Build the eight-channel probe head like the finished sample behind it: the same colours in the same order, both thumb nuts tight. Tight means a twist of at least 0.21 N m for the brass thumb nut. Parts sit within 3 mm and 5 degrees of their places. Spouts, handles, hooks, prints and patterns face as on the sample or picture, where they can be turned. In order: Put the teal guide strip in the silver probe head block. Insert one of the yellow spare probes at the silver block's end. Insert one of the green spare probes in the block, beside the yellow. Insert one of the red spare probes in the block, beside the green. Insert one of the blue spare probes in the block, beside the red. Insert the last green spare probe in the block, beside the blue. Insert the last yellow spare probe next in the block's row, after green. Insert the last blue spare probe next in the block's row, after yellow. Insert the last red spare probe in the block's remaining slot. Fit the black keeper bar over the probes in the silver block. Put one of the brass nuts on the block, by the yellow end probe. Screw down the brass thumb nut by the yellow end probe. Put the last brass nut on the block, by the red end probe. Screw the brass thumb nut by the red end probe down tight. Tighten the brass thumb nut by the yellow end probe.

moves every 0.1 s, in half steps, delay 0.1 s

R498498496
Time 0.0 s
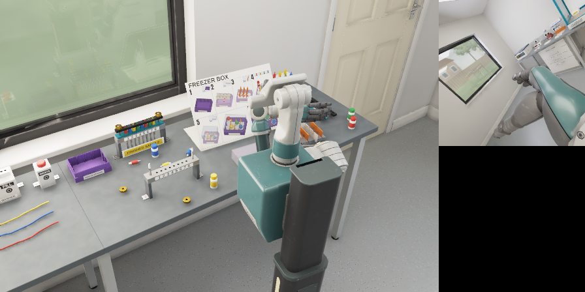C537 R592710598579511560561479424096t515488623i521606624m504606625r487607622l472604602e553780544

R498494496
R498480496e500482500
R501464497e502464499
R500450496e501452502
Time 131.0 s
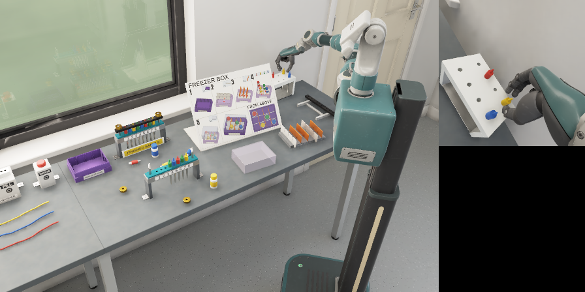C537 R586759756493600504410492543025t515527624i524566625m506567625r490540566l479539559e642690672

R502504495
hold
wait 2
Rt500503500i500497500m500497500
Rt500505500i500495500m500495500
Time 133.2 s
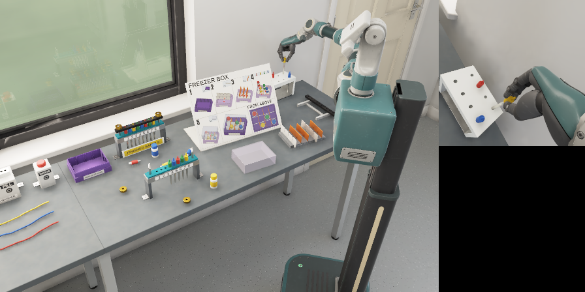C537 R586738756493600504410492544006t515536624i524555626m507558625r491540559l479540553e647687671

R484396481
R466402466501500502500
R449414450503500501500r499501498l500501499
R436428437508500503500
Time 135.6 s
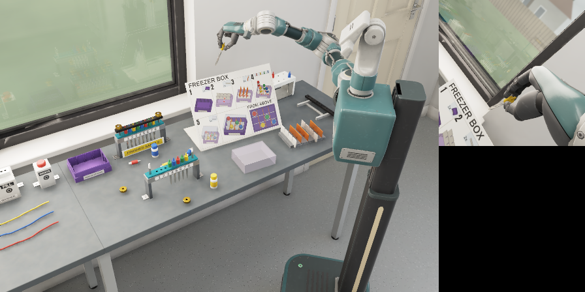C537 R504688667464591523421458544005t515536624i524555626m507558625r490543556l478542551e611690674

R441504404492500506500e417500484
R445508402493500504500e415504479
R446508400493500504500e415502474
R446512400493500504500
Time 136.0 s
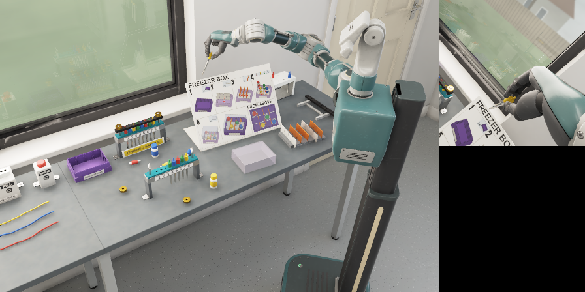C537 R491690647461590518423458547005t515536624i524555626m507558625r490543556l478542551e592690670

R448516401493500504500
R451520401493500504500
R453524401493500504500
R455526400492500502500e429510454
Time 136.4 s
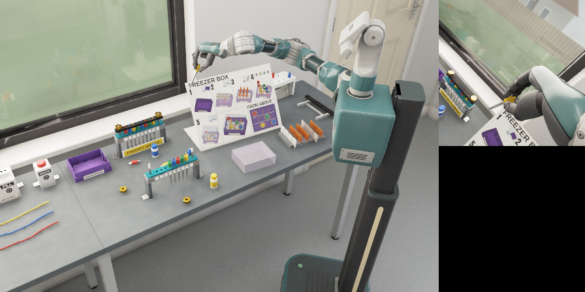C537 R480694627459590514424458549005t515536624i524555626m507558625r490543556l478542551e575692661

R455526400491500500500e430504448
R457526400492502493500
R456530399493502486500
R455532400493502479500
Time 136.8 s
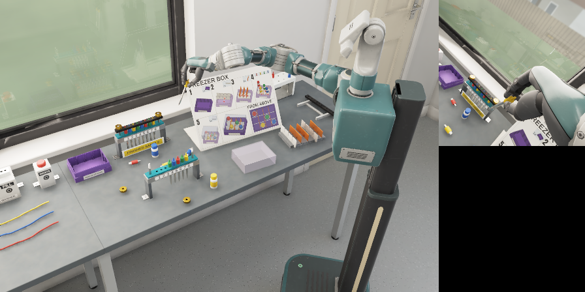C537 R471700606464593508422465552005t515536624i524555626m507558625r490543556l478542551e559693648

R455532400493500474500e426488410
R456532401494500471500
R457534400497502472500
R459534400499502476500t500510497m499493497
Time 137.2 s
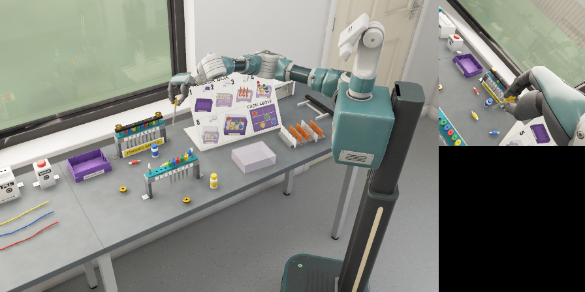C537 R462708586483598505418483554005t515536624i524555626m507558625r490543556l478542551e545691628

R461540399502502481500t500512496i499495498m499492497
R466544407
R471548418501500497500e477504417
R481546447e489510449
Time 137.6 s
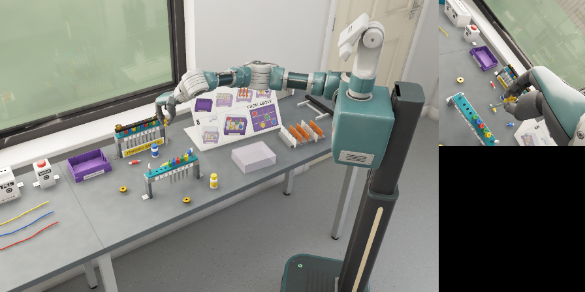C537 R454717566493600505417491555005t515536624i524554625m506558625r490543556l478542551e538691607

R492536475
R499524494
hold
hold
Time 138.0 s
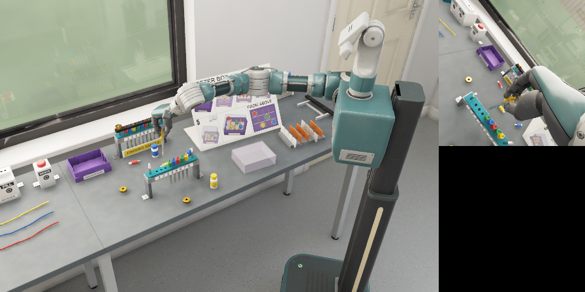C537 R453723563492600505417491555005t515536624i524554625m506558625r490543556l478542551e537693604

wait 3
R504500500
R505500502
hold
hold
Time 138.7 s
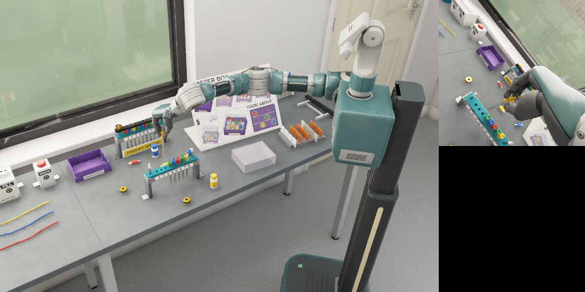C537 R453723564492600505417491555005t515536624i524554625m506558625r490543556l478542551e538693605

hold
Rm500492496l501499502
hold
hold
Rm500494497l501499501
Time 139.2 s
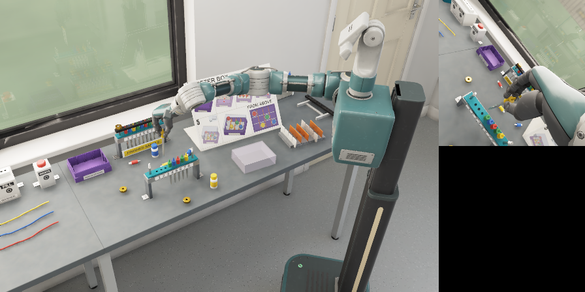C537 R453723564492600505417491555005t515536624i524554625m506558625r490543556l479541552e538693605

hold
Rl501499501
hold
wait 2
R501514497501500497500
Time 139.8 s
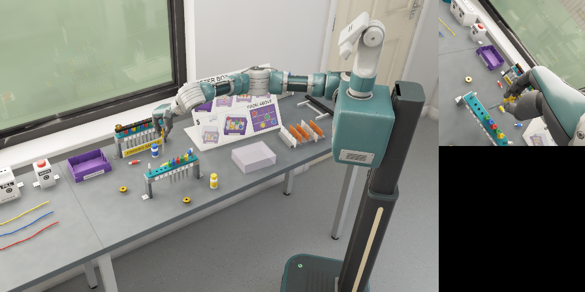C537 R453723564492600505417491555005t515536624i524554625m506558625r490543556l479539553e538693605

R501532497
R502552495503500496500
R503558496503500496500
R503550496
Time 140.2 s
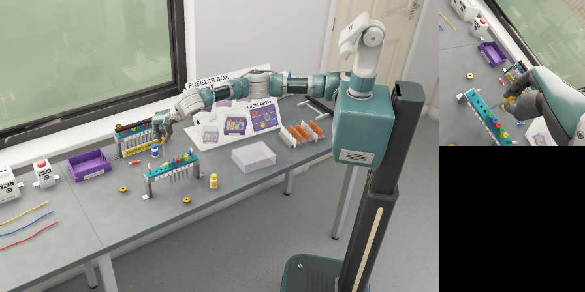C537 R453732563495600507417492555005t515536624i524554625m506558625r490543556l479539553e538698604

R502540499
R502540499
R502550499
R502560499
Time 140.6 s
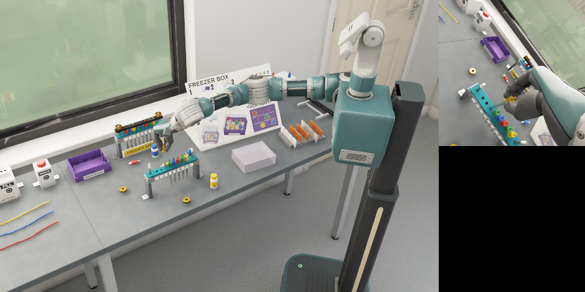C537 R453741563495600507417492555005t515536624i524554625m506558625r490543556l479539553e538703604

R503568496e504528495
R503568496
R504562498
R504546498
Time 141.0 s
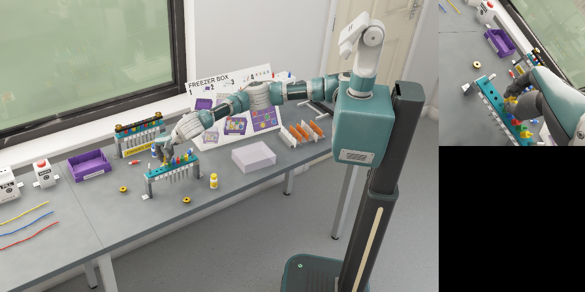C537 R453755563495600507417492555005t515537624i524554625m506558625r490543556l479539553e539709603

R504528498
R503512496
hold
hold
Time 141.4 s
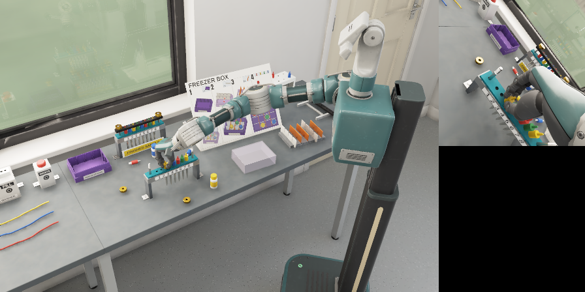C537 R453759564495600507417492555005t514537624i524554625m506558625r490543556l479539553e540711603

Rt500509497i499497499m500495498l500499501
Rt500503499i500499499m500498499
Rt500499500i500501500m500501500l500501500
Rt500498500i500501500m500501500l500501500
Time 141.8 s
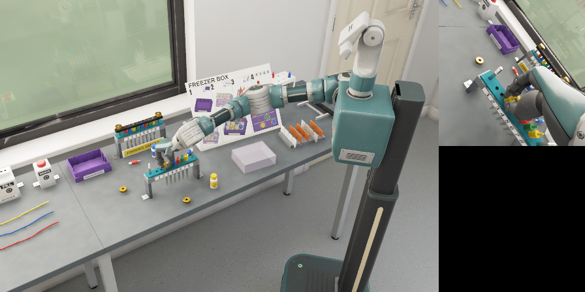C537 R453759563495600507417492555007t514536624i524555625m506560625r490543556l479539553e540711603

Rt500498500i500502500m500501500
Rt500497500i500502500m500502500
Rt500494500i500508500m500505499r500499501l501500501
Rt501493500i499512500m500508499r500500503l501499503
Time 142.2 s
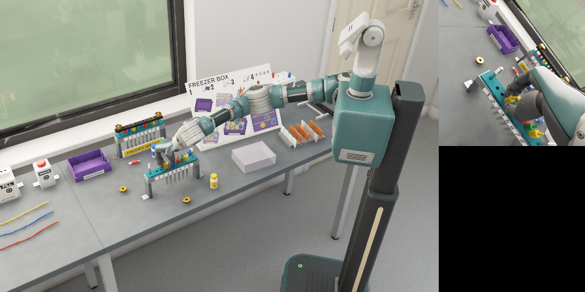C537 R453759563495600507417492555013t514533624i524559625m506563625r490543556l478540553e540711603

Ri500509500m500506500r500499504l501500504
Ri500504500m500502500r500498507
Rm500499500l500500503
Rr500500503
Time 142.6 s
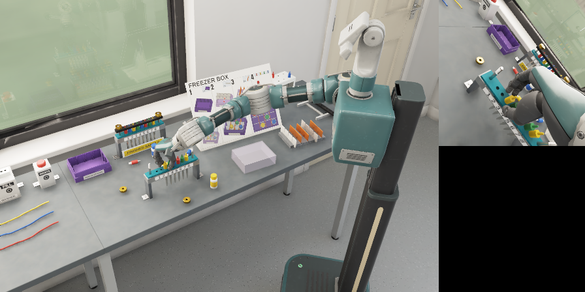C537 R453759563495600507417492555025t515527624i524567625m506568625r490541563l479539558e540711603

R502496499r500500502l500500502
R502482499r500500502
R502460499
R502430499r500499501
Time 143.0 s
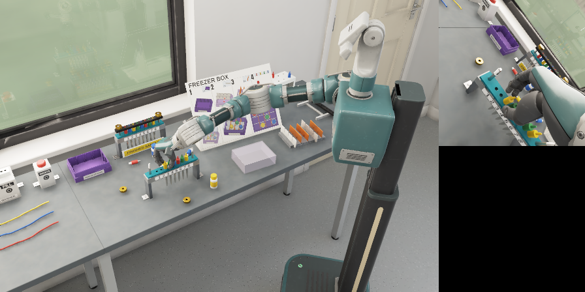C537 R453755563495600507417492555025t515527624i524567625m506567625r490541565l479539560e539710603

R504404503
R506390515e492444515
R512392532e500444534
R518402556e507452553
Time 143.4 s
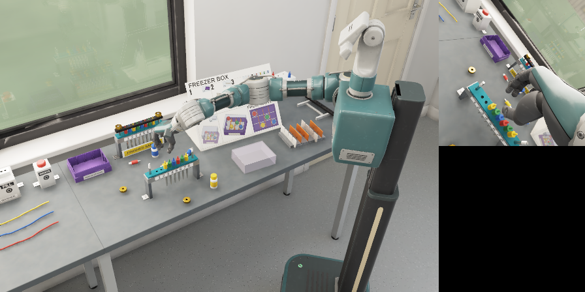C537 R454735566495600507417492555025t515527624i524567625m506567625r490540566l479539560e539700607

R525416575499500503500
R531430590500500509500
R536442596499498516500
R538452600501498524500
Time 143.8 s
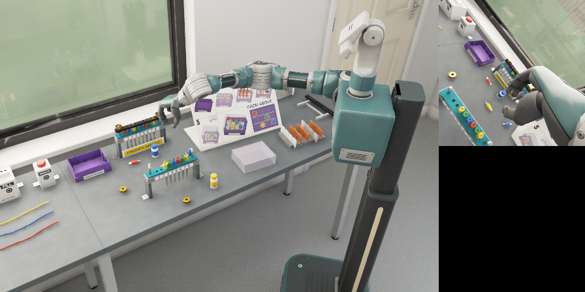C537 R460719584488599506417487554025t515527624i524567625m506567625r490540566l479539560e544695625

R541458600503498528500e563504609
R544464601506498529500e573504606
R544464601508498528500e577502595
R543466600508498523500e581504586
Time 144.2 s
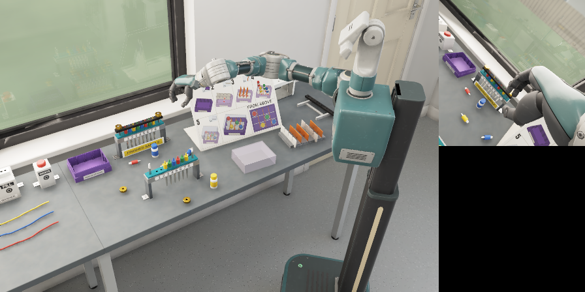C537 R467711606468594509421468552025t515527624i524567625m506567625r490540566l479539560e559696647

R543466600509498518500e578502572
R545470600509500509500e579496565
R545470600509500500500e577486557
R547472599508500498500
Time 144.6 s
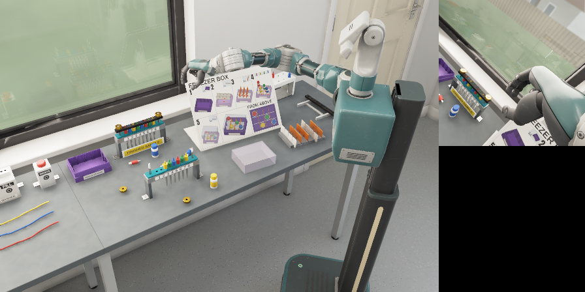C537 R476705628461591515423459549025t515527624i524567625m506567625r490540566l479539560e575695661

R549474599508500498500
R553480598507500496500
R556480599507500496500
R559484596509500495500e592488534
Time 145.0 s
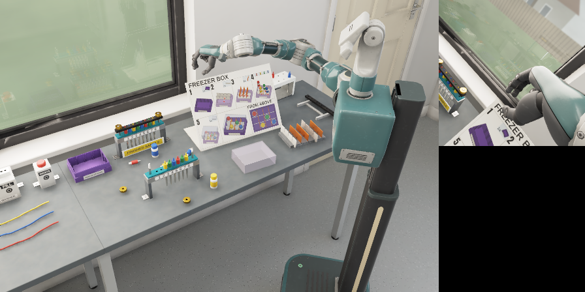C537 R487700649463591519422458547025t515527624i524567625m506567625r490540566l479539560e592693670

R562488594509500495500
R566492592507500496500
R568496591507500496500
R571500589507498496500
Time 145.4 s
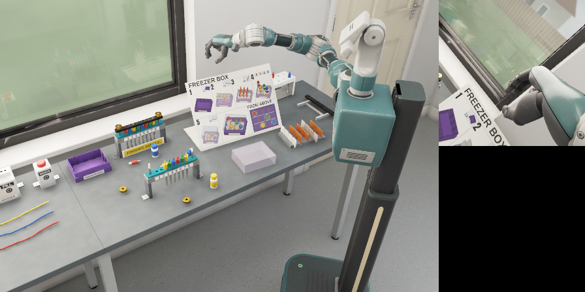C537 R500699670465591524421458545025t515527624i524567625m506567625r490540566l479539560e611691674

R573504588506498495500
R576508585506500495500
R578510581506500495500
R580514580508500494500
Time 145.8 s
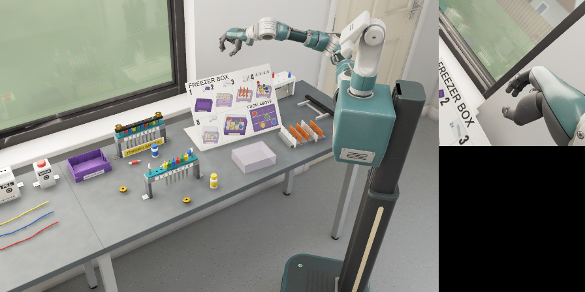C537 R515700688468591528419459542025t515527624i524567625m506567625r490540566l479539560e630690674

R583518578506500495500
R584522576506500495500
R585524573505500493500
R585528568505500493500e571492477
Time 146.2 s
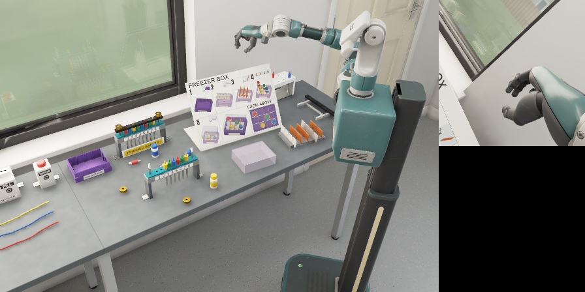C537 R533705705472591532417461540025t515527624i524567625m506567625r490540566l479539560e648686670

R587528568503500494500
R589530567497500490500
R590532566493500486500
R588534565485500485500
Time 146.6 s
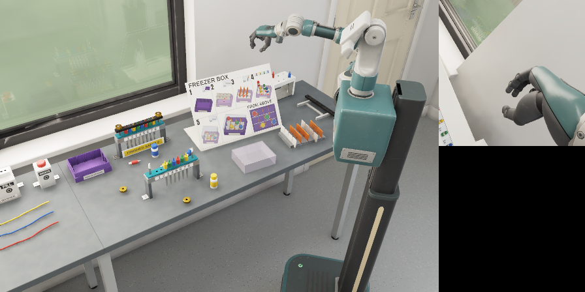C537 R551712719479593531415467540025t515527624i524567625m506567625r490540566l479539560e660684666

R588536565478498484500
R590538564474498484500
R590538564475498486500
R588544560477498490500
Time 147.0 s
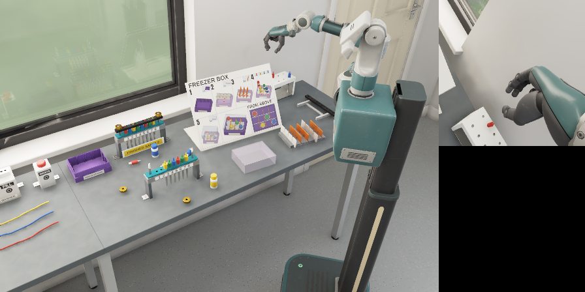C537 R570720733488598514412483544025t515527624i524567625m506567625r490540566l479539560e662683664

R585552555480498492500
R579564549488498495500
R570574545494498497500
R556586534
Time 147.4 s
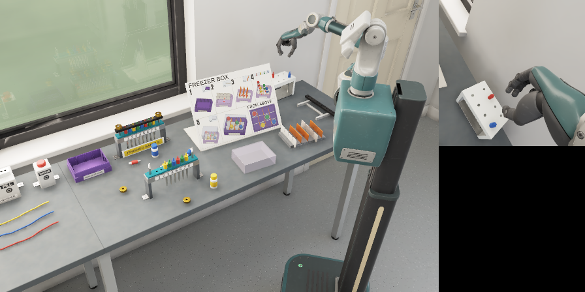C537 R587733744492600504410491543025t515527624i524567625m506567625r490540566l479539560e660686665

R539590523
R523576510
R510550502
R503524496
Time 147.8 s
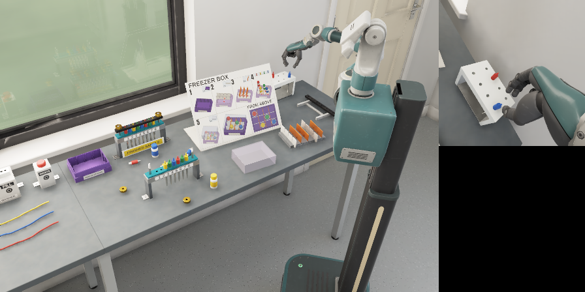C537 R593749747492600503410491543025t515527624i524567625m506567625r490540566l479539560e659688666

hold
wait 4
R498498496
R497498495
hold
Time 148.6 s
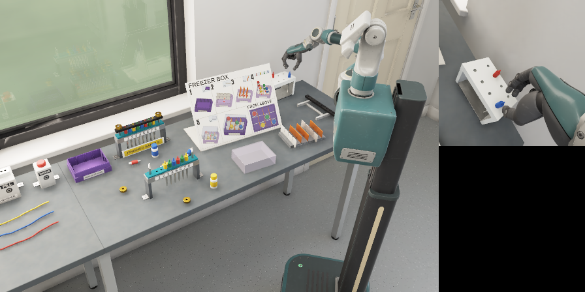C537 R593750747492600504410491543025t515527624i524567625m506567625r490540566l479539560e659689666

hold
hold
R502510499
R502520499
R499530498
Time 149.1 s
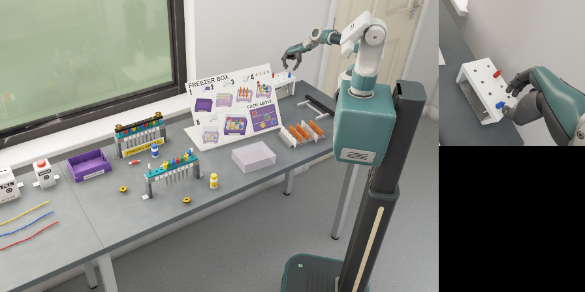C537 R593751747492600504410492543025t515527624i524567625m506567625r490540566l479539560e658689666

R498534496
R498532496
R501524497
R501514497
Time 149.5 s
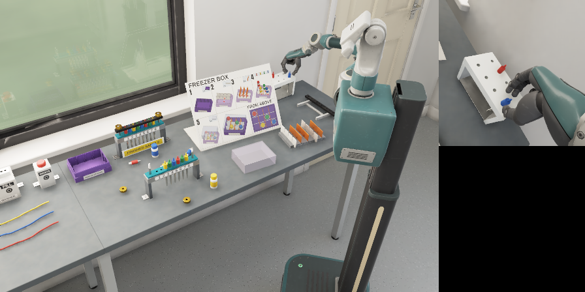C537 R593758747492600504410491543025t515527624i524567625m506567625r490540566l479539560e657690667

hold
R500498496
hold
hold
hold
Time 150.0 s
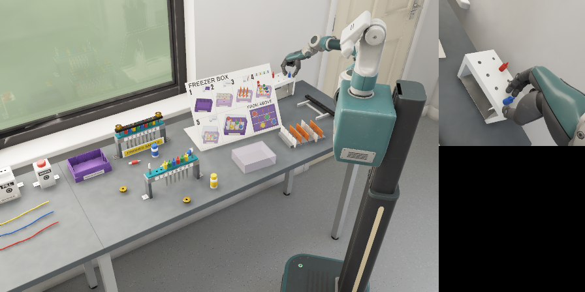C537 R593759748492600504410491543025t515527624i524567625m506567625r490540566l479539560e656690667

Rt500503500i500495500m500496500
hold
Rt500503500i500495500m500496500
Rt500503500i500495500m500496500
Ri500495500m500496500
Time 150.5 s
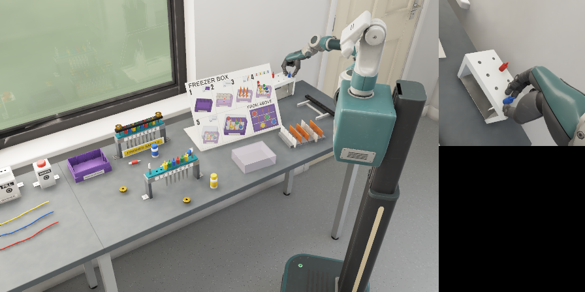C537 R593759748492600504410491543016t515531624i524561625m506563625r490540566l479539560e656690667

Rt500503500i500495500m500496500
Rt500503500i500495500m500495500
Rt500503500i500495500m500495500
Rt500503500i499494500m500495500
